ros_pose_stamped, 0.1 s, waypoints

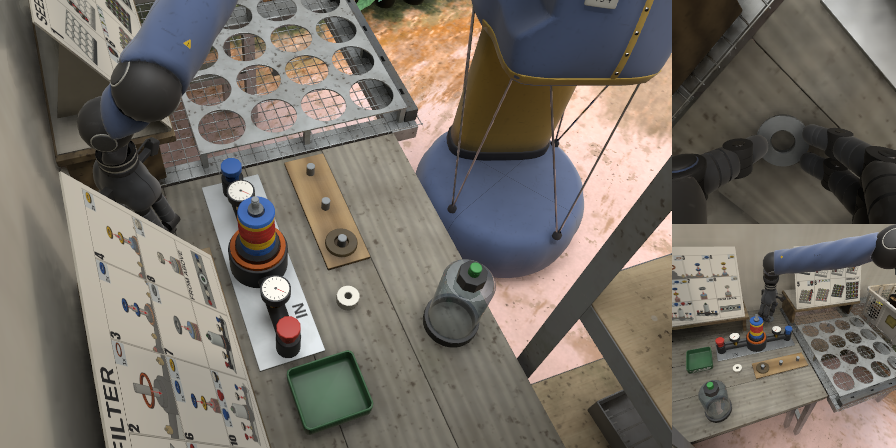R 604 -968 27, 0 1 -100, 53 84 0, 32, tips 0 -27 175, 15 28 177, -15 28 177. Base. Camera 1248 -737 981, -56 9 -82, 7 100 7
pose: {position: {x: 0.6037, y: -0.9679, z: 0.0271}, orientation: {x: -0.278, y: -0.960, z: -0.003, w: 0.002}}
gripper: {position: 0.0324}
thumb: {thumb_x: 0.0000, thumb_y: -0.0274, thumb_z: 0.1752}
index: {index_x: 0.0152, index_y: 0.0275, index_z: 0.1774}
middle: {middle_x: -0.0152, middle_y: 0.0275, middle_z: 0.1772}
base: {forward: 0.0000, left: 0.0000, turn_left: 0.000}

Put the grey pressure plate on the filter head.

pose: {position: {x: 0.6041, y: -0.9676, z: 0.0286}, orientation: {x: -0.278, y: -0.960, z: -0.003, w: 0.002}}
gripper: {position: 0.0175}
thumb: {thumb_x: 0.0000, thumb_y: -0.0221, thumb_z: 0.1741}
index: {index_x: 0.0152, index_y: 0.0230, index_z: 0.1766}
middle: {middle_x: -0.0152, middle_y: 0.0217, middle_z: 0.1762}
base: {forward: 0.0001, left: 0.0000, turn_left: 0.000}
